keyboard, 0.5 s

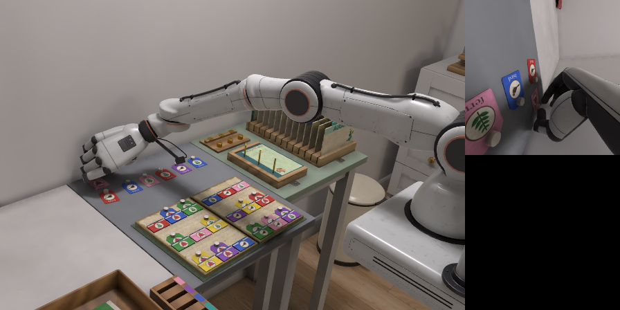R -314 812 1296, -63 71 33, -52 -6 -85, 3, tips 24 49 155, 25 85 157, 9 62 105, -14 57 94, -30 55 85. Base. Camera 825, 5 48 88, 100 -9 0

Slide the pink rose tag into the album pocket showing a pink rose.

> a1 f6 w1
